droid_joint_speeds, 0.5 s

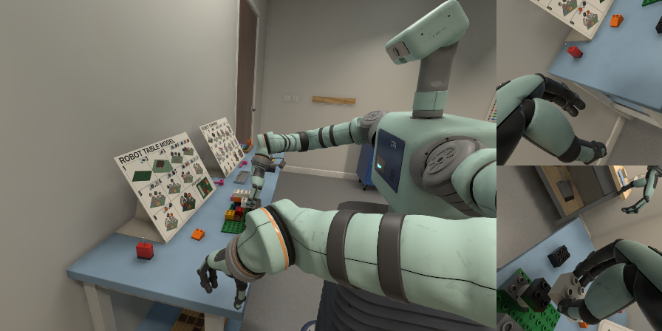R joints 64 40 -54 104 95 -71 -12, 468 -6 117, 25 2 -97, -9 100 0, 26, tips 12 20 104, 17 58 105, 3 58 105. L joints 36 101 -45 117 98 -39 19, 443 373 133, 0 0 -100, -91 42 0, 46, tips 13 -10 104, 17 -68 105, 3 -68 105. Torso joints 256. Base. Camera 353 668 483, 18 -92 -33, -98 -21 5

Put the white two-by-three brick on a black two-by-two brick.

[-0.01, -0.02, -0.01, -0.01, -0.02, 0.01, 0.00, 0.86, 0.000, 0.000, 0.000, 0.000, 0.000, 0.000, 0.000, 0.000, 0.000, 0.00, 0.00, 0.00, 0.00, 0.00, 0.00, -0.01, 0.43, 0.000, 0.000, 0.000, 0.000, 0.000, 0.000, 0.000, 0.000, 0.000, 0.000, 0.000, 0.000, 0.000]
